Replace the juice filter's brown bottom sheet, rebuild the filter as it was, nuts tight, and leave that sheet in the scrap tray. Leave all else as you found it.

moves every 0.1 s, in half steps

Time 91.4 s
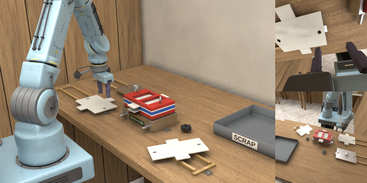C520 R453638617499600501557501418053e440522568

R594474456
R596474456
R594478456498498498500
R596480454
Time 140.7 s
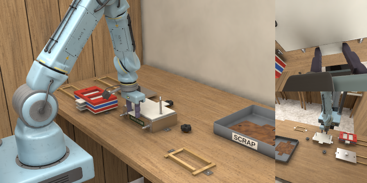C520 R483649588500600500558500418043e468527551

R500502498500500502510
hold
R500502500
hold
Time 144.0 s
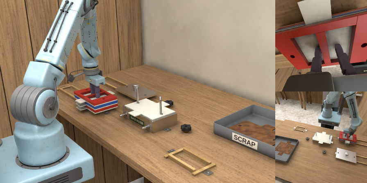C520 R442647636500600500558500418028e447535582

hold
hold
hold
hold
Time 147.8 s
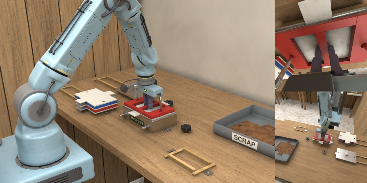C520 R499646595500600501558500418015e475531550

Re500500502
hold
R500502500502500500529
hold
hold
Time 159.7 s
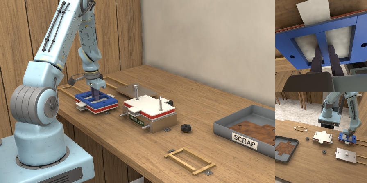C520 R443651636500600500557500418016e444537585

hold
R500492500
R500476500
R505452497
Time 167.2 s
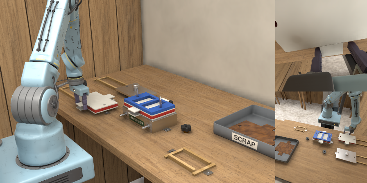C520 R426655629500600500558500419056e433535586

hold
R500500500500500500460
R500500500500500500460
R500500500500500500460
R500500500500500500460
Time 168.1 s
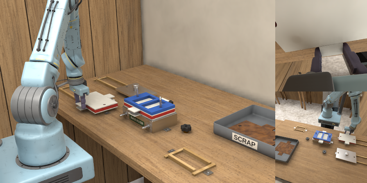C520 R426654629500600500558500419043e433534586

R502466500
R509440495
R518422487
R537420471
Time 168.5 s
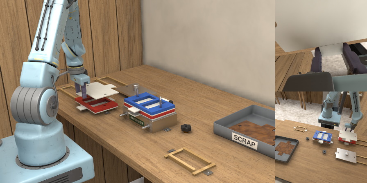C520 R428643628500600500558500419043e433527577

R553430460
R568444450
R573458445e532470436
R576470443
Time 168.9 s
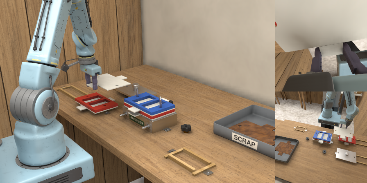C520 R444629616500600500558500419043e439519562

R580478442
R580486442
R582492440
R580498440498502500500
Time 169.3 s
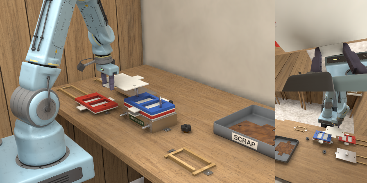C520 R461626603500600500558500419043e444515552

R580500440
R580504440
R578508441
R564510453
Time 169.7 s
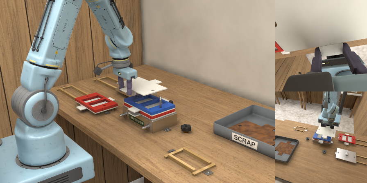C520 R478628591499600500558500418043e450515545

R548510465
R525506482
hold
hold
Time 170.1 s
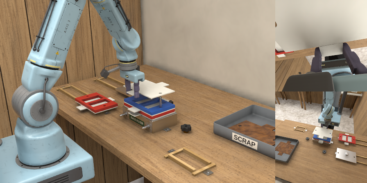C520 R483629587500600499558500418043e454516543

hold
R500514502
R500528502502500498500
R500536502
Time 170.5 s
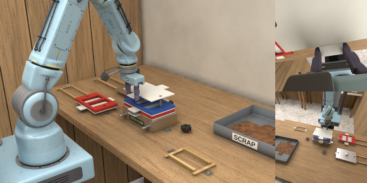C520 R483633588500600500558500418043e455517545

R498536500
R498538500
R500536500
R500526500
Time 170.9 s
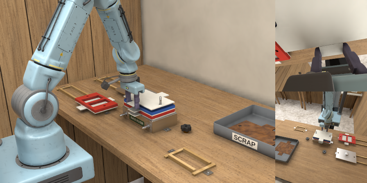C520 R483641588500600500558500418043e459521549

R500516500
R500508498
hold
hold
R500502500500500500510
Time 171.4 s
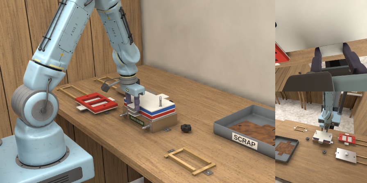C520 R483642588501600501558500418043e460522550

hold
hold
R500500500
R500496500
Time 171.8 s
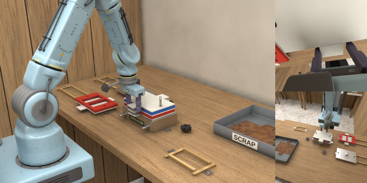C520 R483642588501600501558500418053e460522551

R497478504
R492460511
R472470536
R450490563
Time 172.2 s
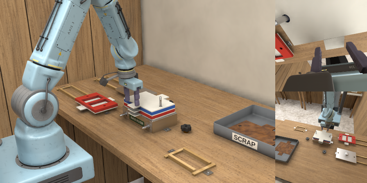C520 R480636591501600501557500418053e456519549

R435506581
R432510585
R432512587
R432514587e481524558
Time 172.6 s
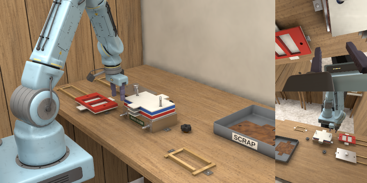C520 R466638609501600500558500418053e450522562

R430516586500500502500
R432518585
R432522585
R433526583
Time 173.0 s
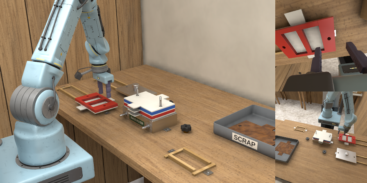C520 R452641625500600500558500418053e445529575

R450528563
R463528545
R482518524
hold
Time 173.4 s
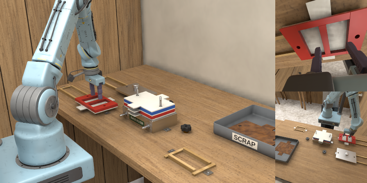C520 R442648638500600500558500418053e441535584

hold
hold
R503520496500500500477
R503538494
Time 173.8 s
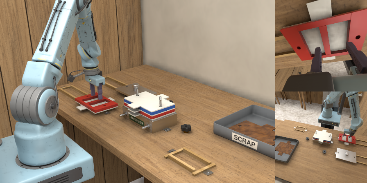C520 R442649637500600500558500418051e441536585

R503540494
R503526496
R503512496
R500504498
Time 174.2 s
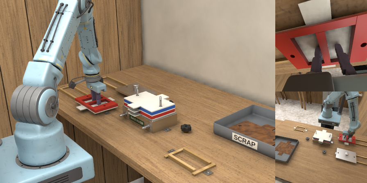C520 R443655637500600500557500418030e442539587

hold
hold
R500500500500500500470
hold
hold
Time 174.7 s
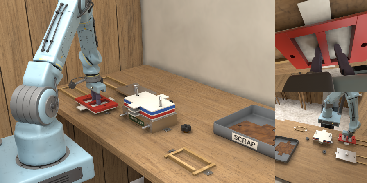C520 R443655636500600500557500418023e442539587

hold
hold
hold
R500492502
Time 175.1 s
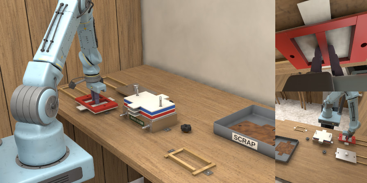C520 R443655636500600500557500418015e442539587

R500476502
R505452497
R514426490
R528414478
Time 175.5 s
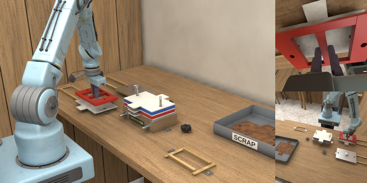C520 R443648636500600500557500418015e441533582

R544418466
R559430457
R570444450
R575456445
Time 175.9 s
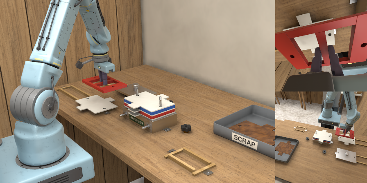C520 R456630627500600500558500418015e445524568

R576466441
R580474440
R582480440
R580486440
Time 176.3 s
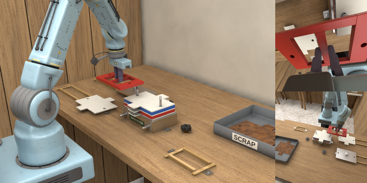C520 R473624614500600500558500418015e450520557

R582492438
R582498440
R582504440
R571510446
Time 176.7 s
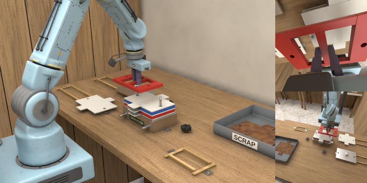C520 R489623603500600500558500418015e456519550

R553518460
R532518475
R514508490e513506494
R502500498e507502495
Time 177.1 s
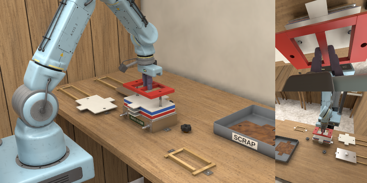C520 R499626595500600500557500418015e461521547

hold
hold
R500512500
R500526502
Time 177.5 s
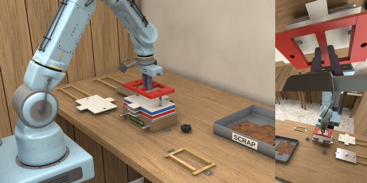C520 R499627595500600500558500418015e462521547

R500546502
R500554500
R500544500
R500524500
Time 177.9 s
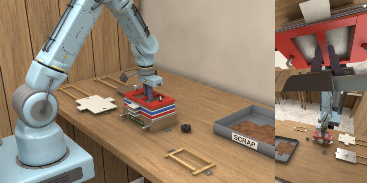C520 R499637595500600500557500418015e467526551

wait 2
R500502500
hold
R500502500500500500529
hold
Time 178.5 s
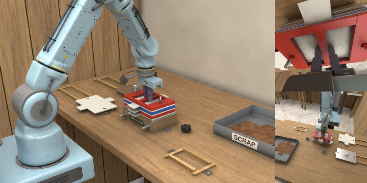C520 R499638595500600500557500418015e467526552

hold
hold
hold
hold
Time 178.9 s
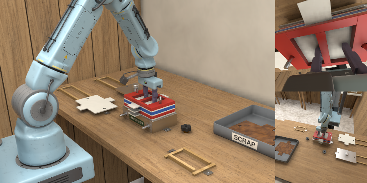C520 R499638595500600500557500418044e467526552

R500496500
R498482502
R491466507
R462468520
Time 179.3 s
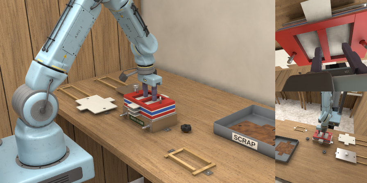C520 R498635596500600500557500418044e465524551

R432482534
R415494541
R408502544
R404510546
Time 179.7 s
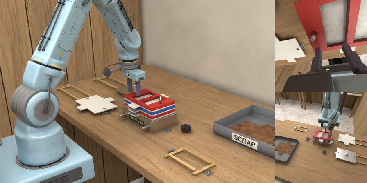C520 R481633604500600500557500418044e456521555

R406514546
R404516546
R404518546500502500500
R406520544
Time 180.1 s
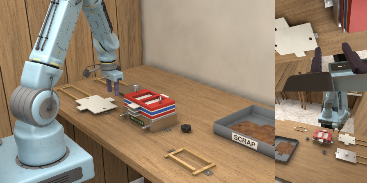C520 R460636614500600500557500418044e446522564

R408520544
R406524546
R408528544
R408534544
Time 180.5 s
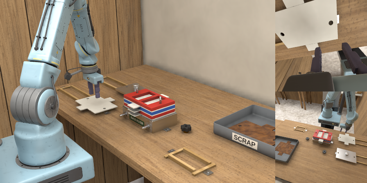C520 R440641623500600500557500418044e437525574

R415536539
R434540532
R460538520
R482524509
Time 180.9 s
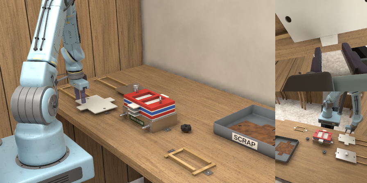C520 R426650630500600500556500417044e429531584

R493508503
hold
hold
hold
R503508496500500500512
